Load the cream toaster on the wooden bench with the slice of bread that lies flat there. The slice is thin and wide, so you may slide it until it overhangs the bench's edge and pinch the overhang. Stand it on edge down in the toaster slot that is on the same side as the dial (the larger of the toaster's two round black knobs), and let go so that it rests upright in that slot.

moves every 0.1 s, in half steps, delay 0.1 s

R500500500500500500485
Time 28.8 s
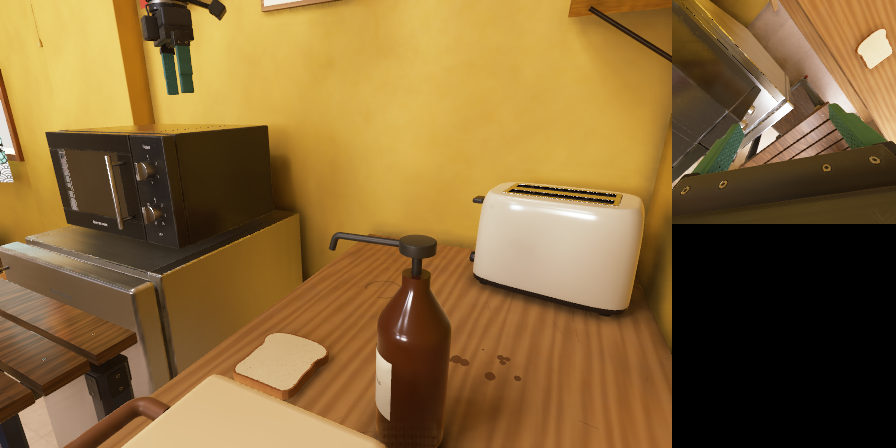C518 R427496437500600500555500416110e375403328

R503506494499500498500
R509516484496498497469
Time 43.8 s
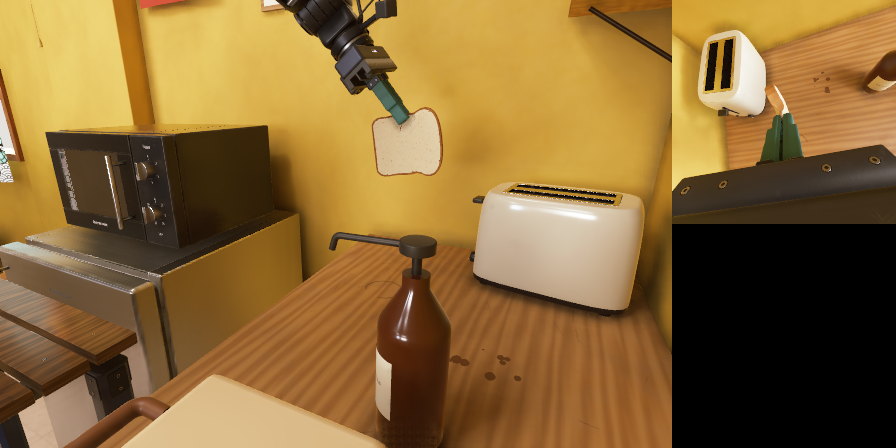C518 R529509412557578475450509414001e418425336

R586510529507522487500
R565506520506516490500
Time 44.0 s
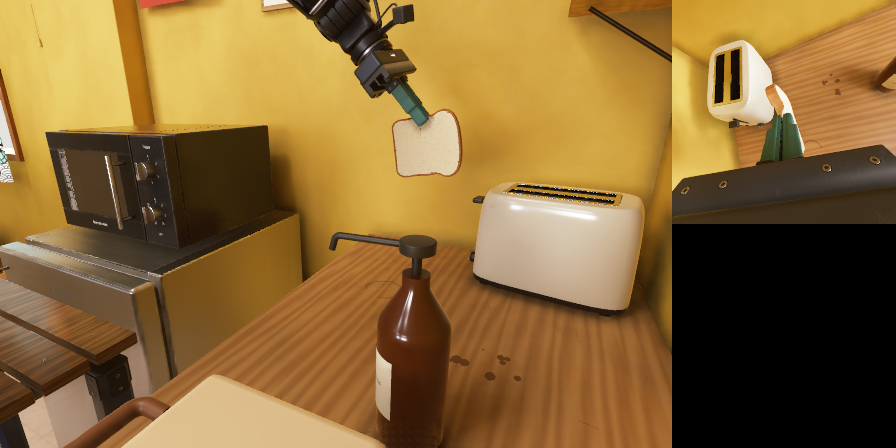C518 R538509415559576473444514418001e424430341

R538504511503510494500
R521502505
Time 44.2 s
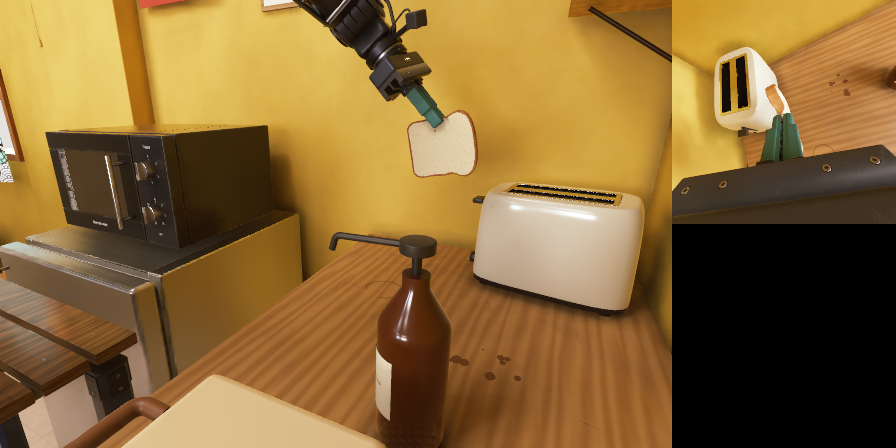C518 R544510417559575471440517421001e428434344

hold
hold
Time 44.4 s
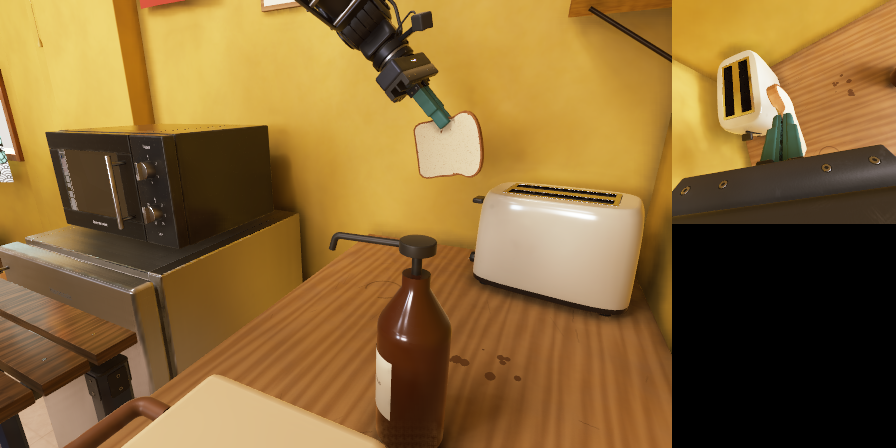C518 R546510418559575470439518423001e429436346

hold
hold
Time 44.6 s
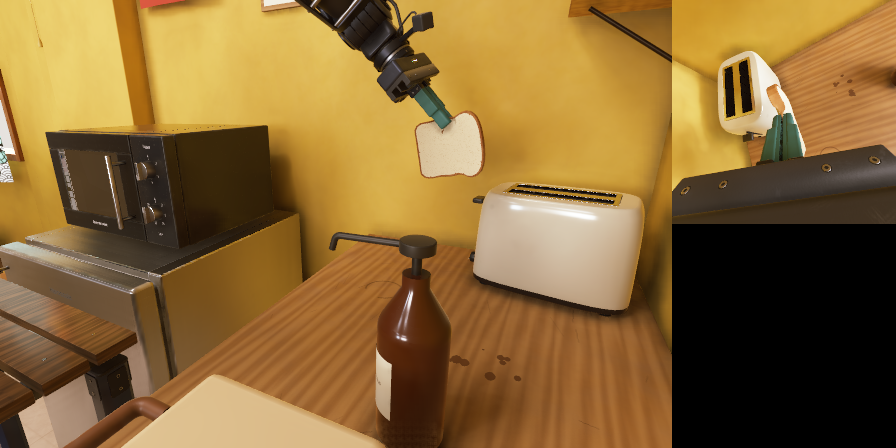C518 R547510418560575470439518423001e429436346

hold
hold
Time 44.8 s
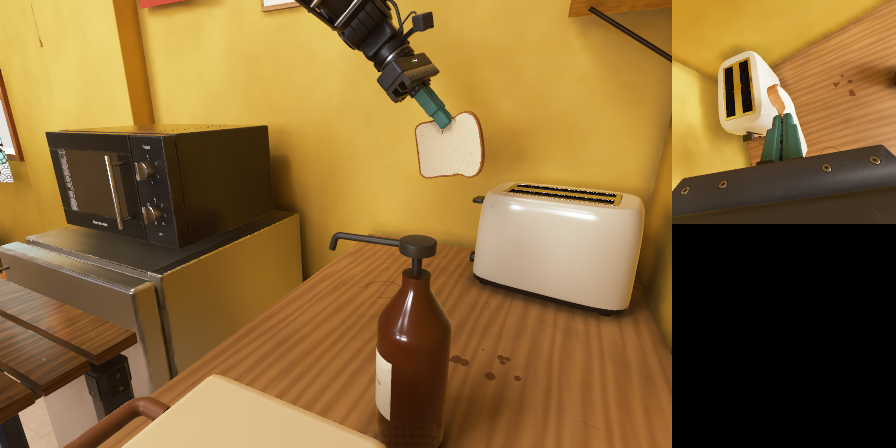C518 R547510418560574470439518423001e429436346

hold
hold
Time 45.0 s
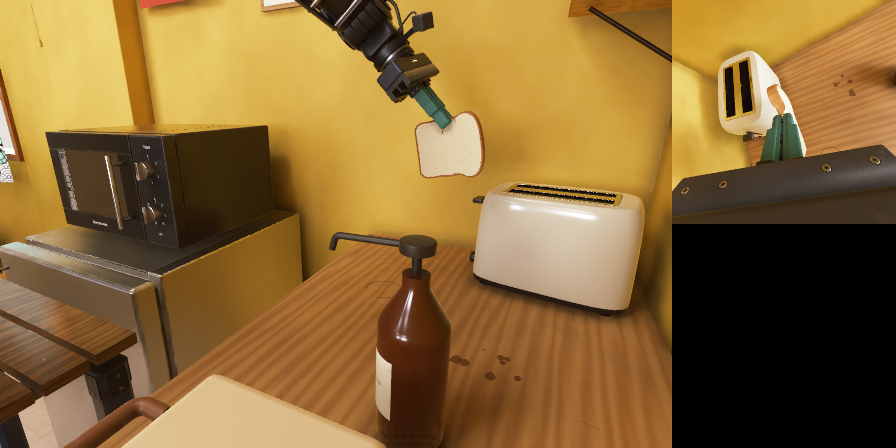C518 R547511418560574470439518423001e429436346

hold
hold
